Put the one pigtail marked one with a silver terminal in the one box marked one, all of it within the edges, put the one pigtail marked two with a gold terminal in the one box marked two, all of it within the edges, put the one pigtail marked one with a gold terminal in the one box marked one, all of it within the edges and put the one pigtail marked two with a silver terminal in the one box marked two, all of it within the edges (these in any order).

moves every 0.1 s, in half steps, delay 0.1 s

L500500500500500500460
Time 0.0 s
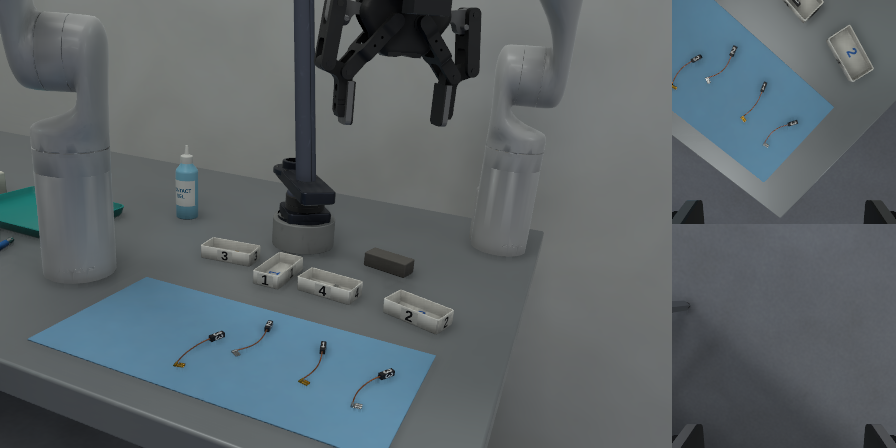C519 R393535318500600500405500470085e423425385 L514522385500600500595500530085e564421442

L498504502500494500460
L494508504502486500460
L488518510504474502460e482500502
L486528512504458502473e474500509
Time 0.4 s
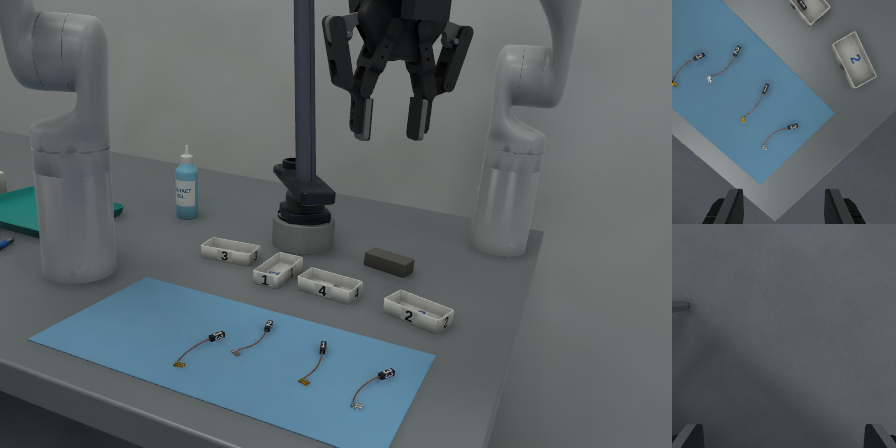C519 R393535318500600500405500470085e423425385 L513523386500600501593500537045e563422441

L482532516504448504500e470500511
L478536519504444504500e462498519
L479536521504442504500e455498525
L479538521504440506500e453498529
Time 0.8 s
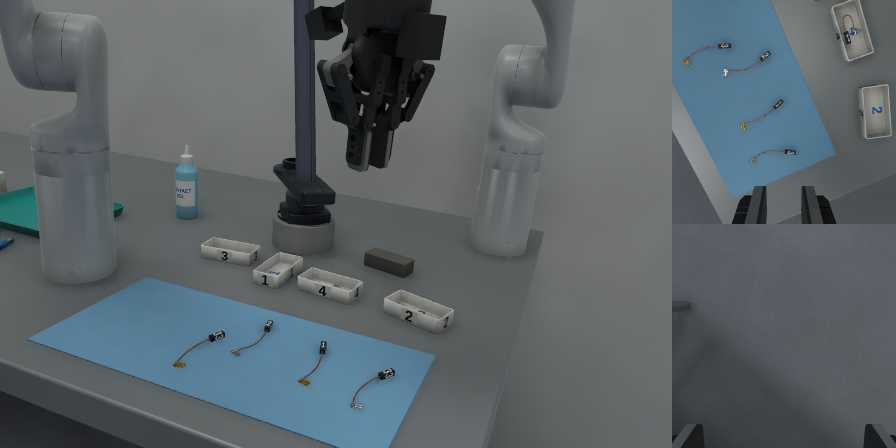C519 R393535318500600500405500470085e423425385 L508531390497600504570499571020e556422444

L480536517504440508500e463498525
L478536517502442508500
L480536519500444506500
L478534519500444506500
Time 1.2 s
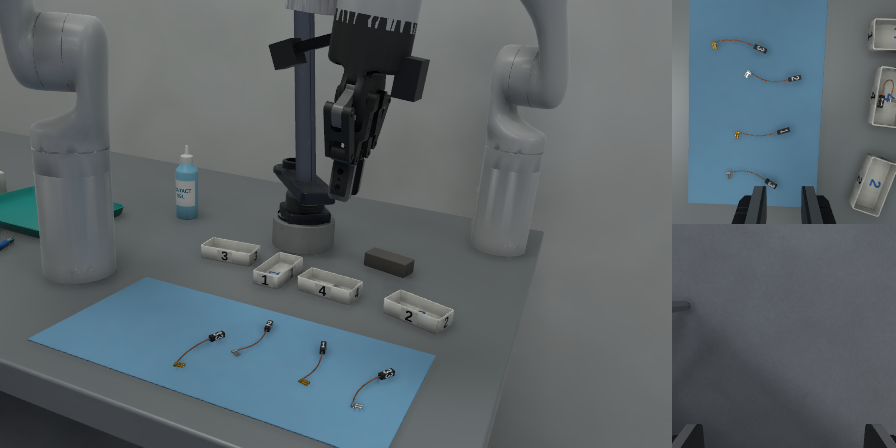C519 R393535318500600500405500470085e423425385 L504539394490599504531500595020e548422449

L478534519500444508500e482498518
L480536519500444508500e479498523
L480536519498444506500e475500525
L478536517498442506500e461502535
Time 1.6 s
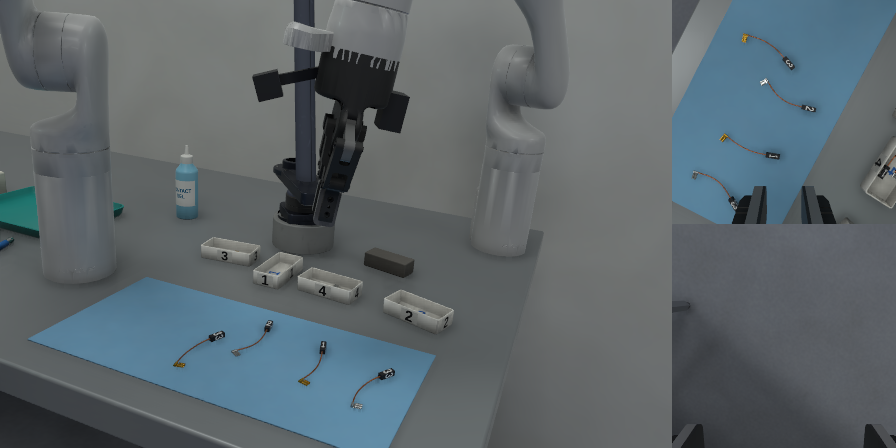C519 R393535318500600500405500470085e423425385 L499548398484599499487499599020e544421453

L478536519496442508500e445506545
L482536516496446506500e443510548
L482532514496448504500e451510541
L482532514494450504500e459512535
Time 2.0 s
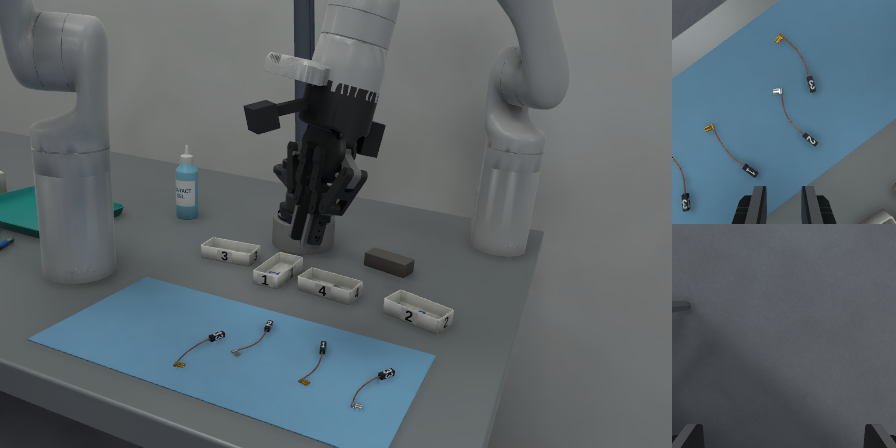C519 R393535318500600500405500470085e423425385 L495555401482598489446499584020e533423461

L482532516494452504500e459514535
L482532516494452504500
L484530514494452502500
L484530514494454502500e437532552
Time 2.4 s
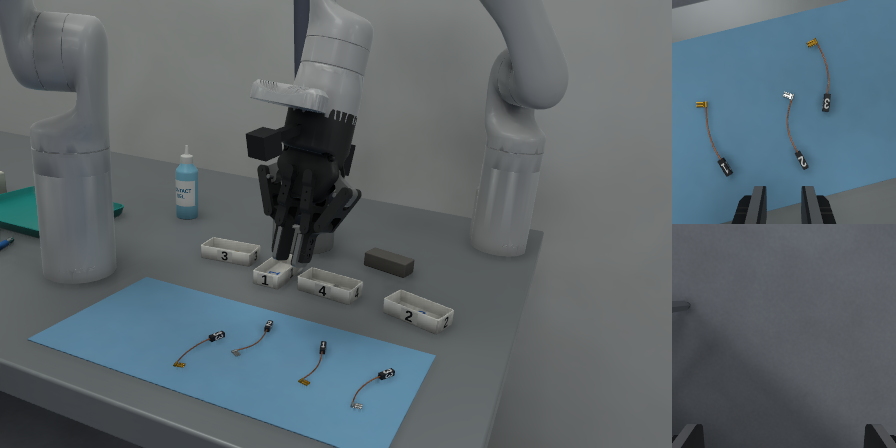C519 R393535318500600500405500470085e423425385 L491563405485597479418500558020e524426469

L482532514494452502500e418548572
L482534516494450502500e404566589
L484526512494460500500e430556570
L490516506496474500500e463534539
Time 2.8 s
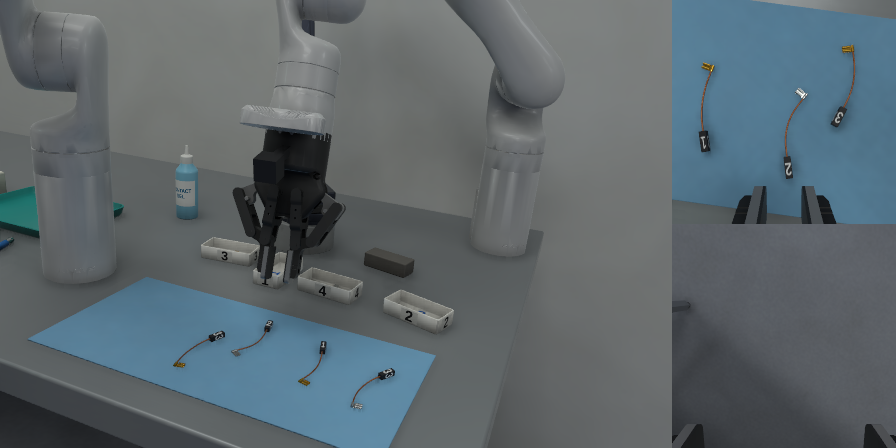C519 R393535318500600500405500470085e423425385 L487570408493595471403500524020e507437484

L496508502498488500500
hold
L500500500500500500500
hold
L500502500
L500516494
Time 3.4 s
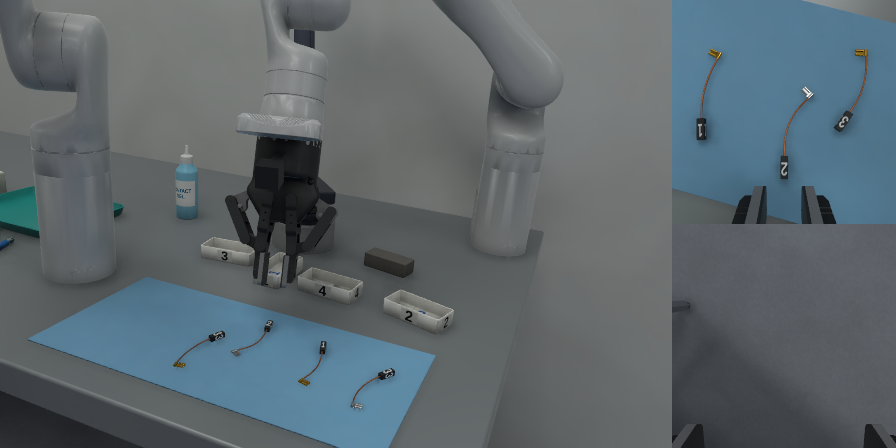C519 R393535318500600500405500470085e423425385 L487571409495595469401500515020e502441489

L500532490
L500538488
L498536488
L500530490
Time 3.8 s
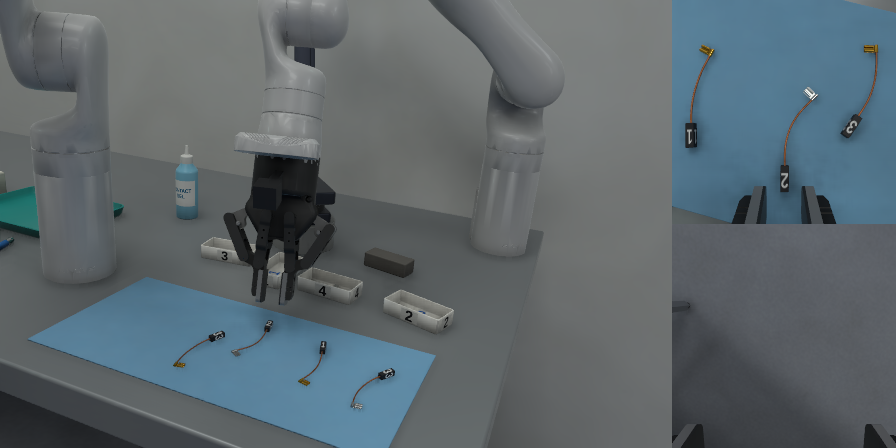C519 R393535318500600500405500470085e423425385 L486577407495595469401500516020e499444485

L500522492
L500514496
L500508498
hold
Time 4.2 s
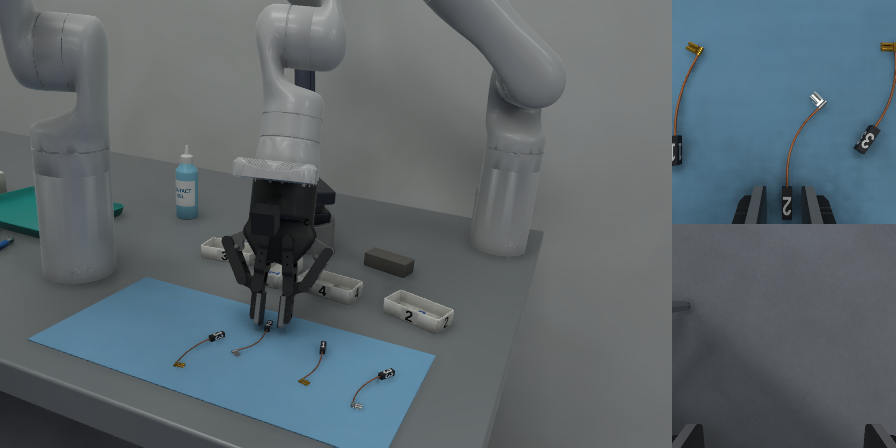C519 R393535318500600500405500470085e423425385 L486582405495595469401500516020e497446480

L500502498500500500490
L500502500500500500479
hold
hold
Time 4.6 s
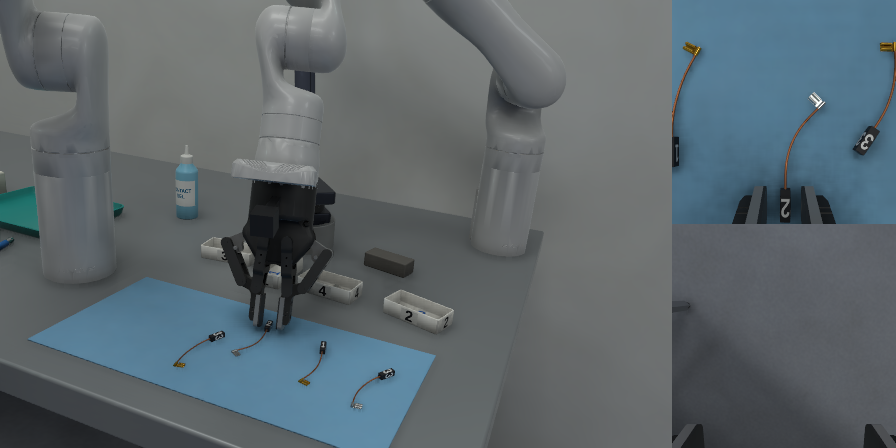C519 R393535318500600500405500470085e423425385 L486582405495595469401500515015e497447480

hold
hold
hold
hold
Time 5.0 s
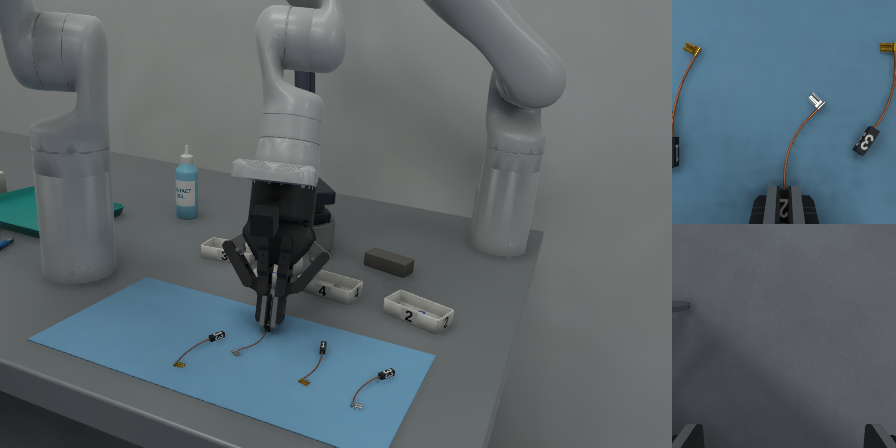C519 R393535318500600500405500470085e423425385 L486582405495595469401500516005e497447480

L500482500
L500462500
L502438500500502500500
L508430504502508498500e531466531
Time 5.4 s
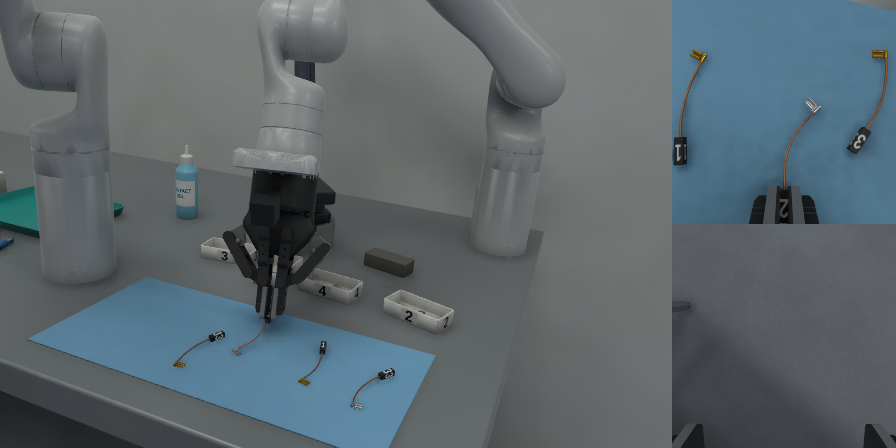C519 R393535318500600500405500470085e423425385 L486578405495595469401499516005e499444482

L520436503504520498500e550452507
L536454507508534498500
L550476509510544498500e588436436
L554492511510552496500e600442415
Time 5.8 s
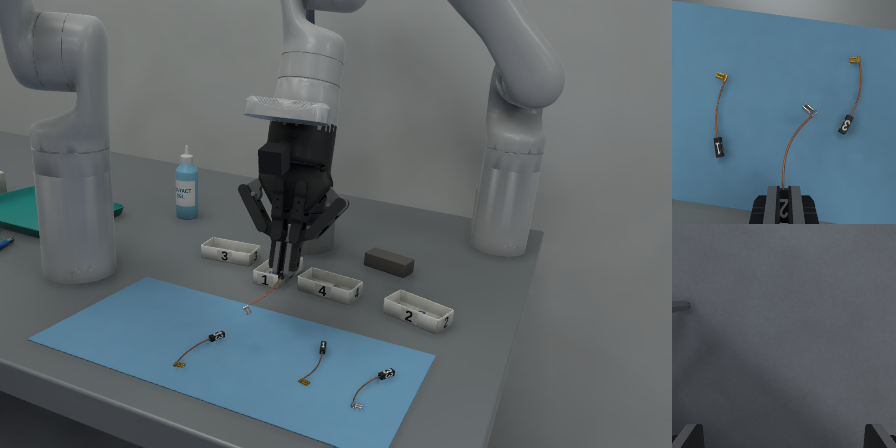C519 R393535318500600500405500470085e423425385 L491565406491596473405500531005e510434482

L556500511508554496500e602452413
L556498511508554496500e598464423
L560498512510556494500e590474432
L560498510510556492500e582482442
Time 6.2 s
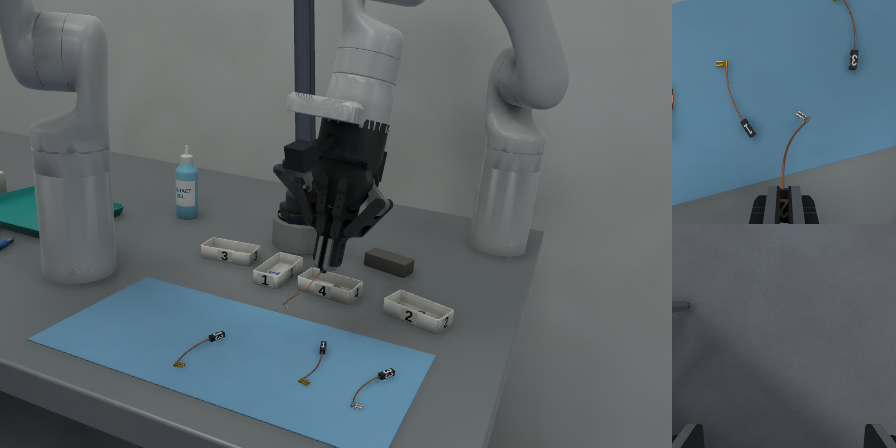C519 R393535318500600500405500470085e423425385 L503564408486598484425501567005e531423464

L564500510508558492500e577488448
L566500512506558490500e573492456
L566498512506558490500e569494462
L566500512506560488500e563498468
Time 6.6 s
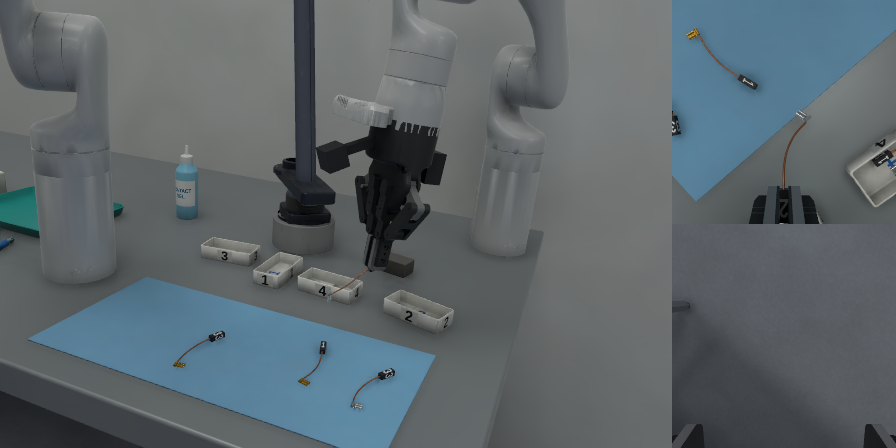C519 R393535318500600500405500470085e423425385 L517564410489599495462501593005e549420453

L564502510504560488500e553498477
L562502508502556490500
L554500509500548490500
L538500505500534492500
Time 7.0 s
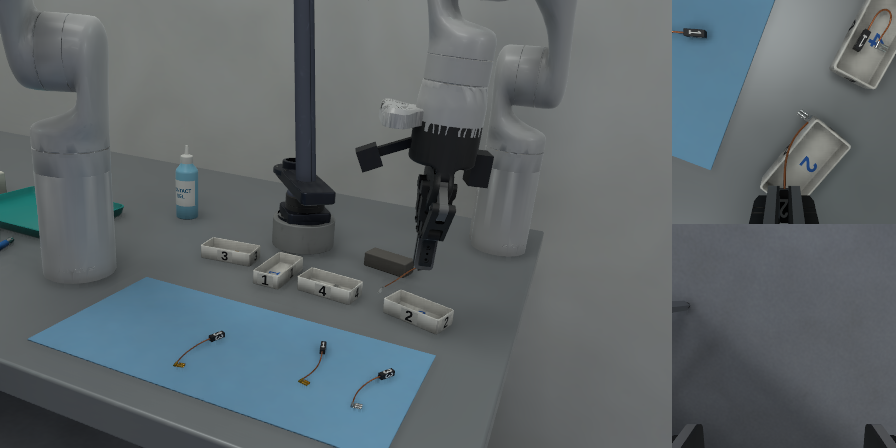C519 R393535318500600500405500470085e423425385 L532564413496600500508500600005e561419448

L520500503500518496500
L508500502500506498500
hold
L500500500
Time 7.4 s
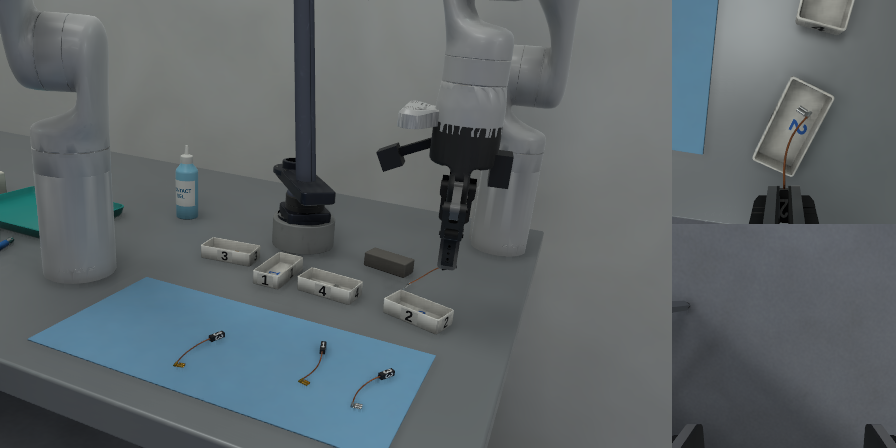C519 R393535318500600500405500470085e423425385 L537564414500600500525500597005e563418449

hold
hold
hold
L502514500500494500500
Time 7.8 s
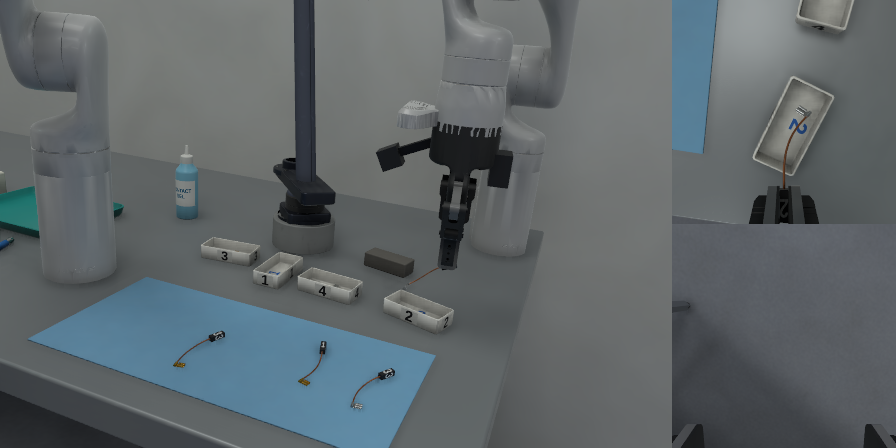C519 R393535318500600500405500470085e423425385 L537564414500600500525500597005e563418449

L502526500500484500500
L502530504500472500500
L500528504500460500500
L500526504500452500500
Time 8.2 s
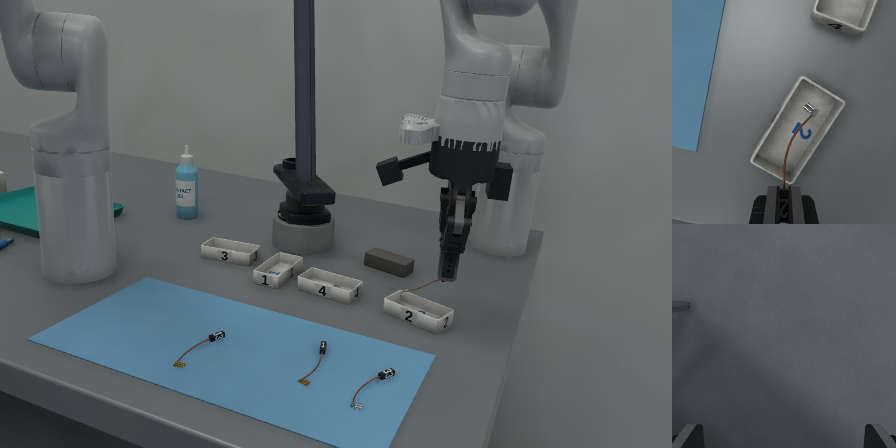C519 R393535318500600500405500470085e423425385 L538569414500600500513500599005e560420445

L496522502498448500500
L496518504498448500500
L496514502500448500500
L496512500500446500500
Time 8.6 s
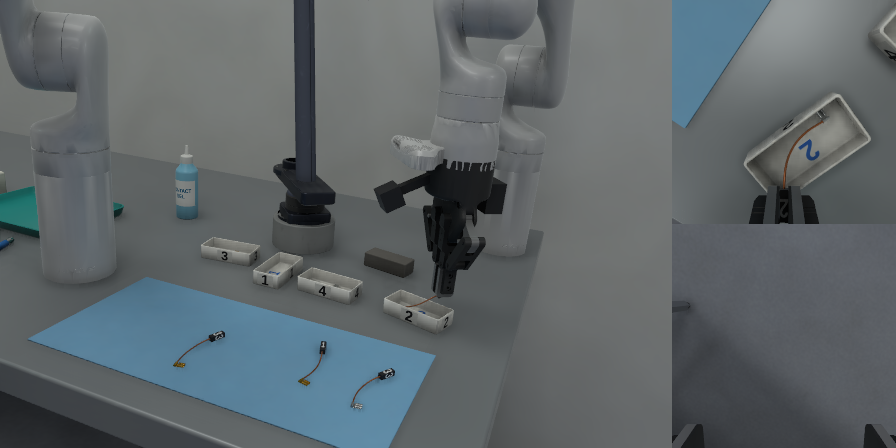C519 R393535318500600500405500470085e423425385 L537574415500600500474500596005e554423443

L494512500500448500500
L492512500500450500500
L492512500500452500500
L492512500500462500500
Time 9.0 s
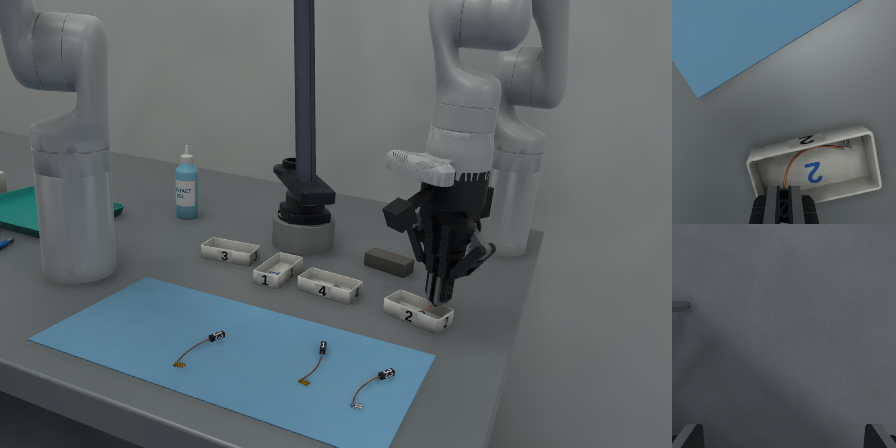C519 R393535318500600500405500470085e423425385 L536577415500600500437499578005e549424442

L494514500498472500500
L496514500498482500500
L498512502500492500500
L498510502
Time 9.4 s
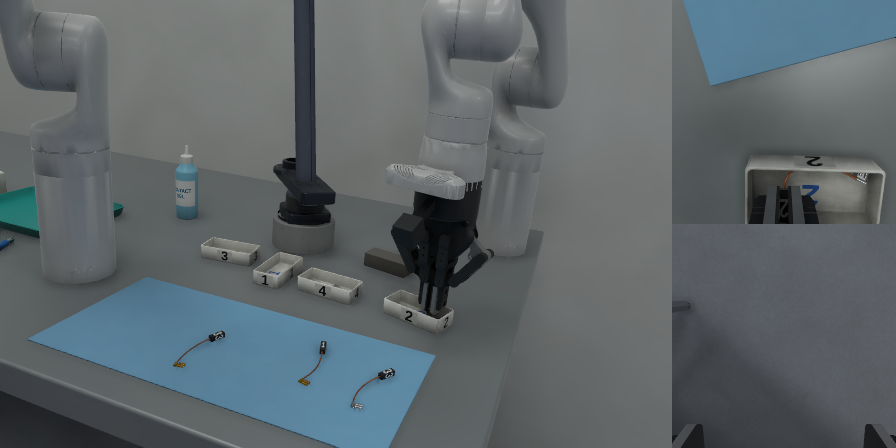C519 R393535318500600500405500470085e423425385 L535580415500600500421500561005e545426441

L500506500500500500510
L500502500500500500504
hold
hold
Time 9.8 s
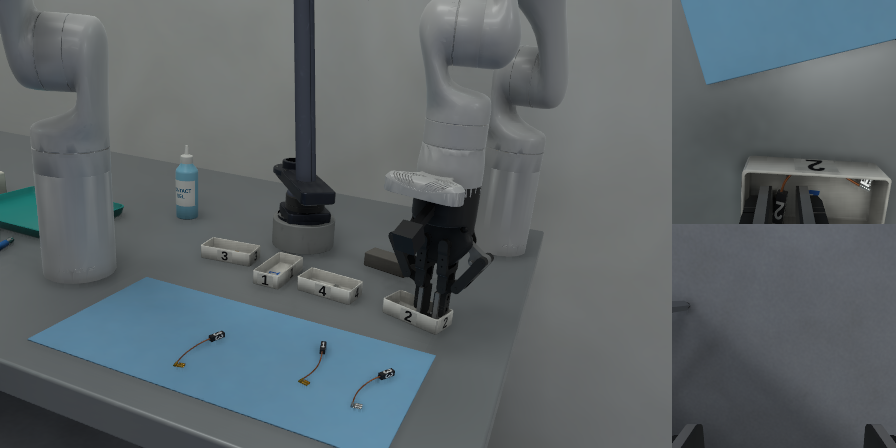C519 R393535318500600500405500470085e423425385 L535581415500600500420500560016e544427440

hold
hold
hold
hold
